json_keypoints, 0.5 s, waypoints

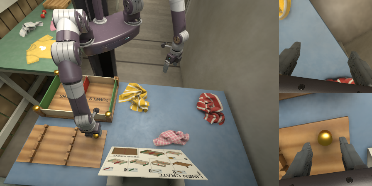R 458 -422 866, -1 0 -100, 70 71 -1, 54. L 454 196 1022, 0 0 -100, 0 100 0, 94. Base. Camera 767 -408 1644, -38 40 -83, 66 75 6
{"right": {"points": [458.9, -422.3, 985.8, 431.8, -448.8, 866.1, 483.7, -396.1, 865.6]}, "left": {"points": [454.1, 195.5, 1142.3, 453.9, 252.7, 1022.4, 453.8, 138.7, 1022.2]}, "base": [0.0, 0.0, 0.000]}

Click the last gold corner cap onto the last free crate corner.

{"right": {"points": [457.4, -423.3, 942.9, 430.3, -449.9, 823.2, 482.2, -397.2, 822.6]}, "left": {"points": [454.3, 195.5, 1142.2, 454.0, 252.7, 1022.3, 454.0, 138.7, 1022.1]}, "base": [0.0, 0.3, 0.000]}
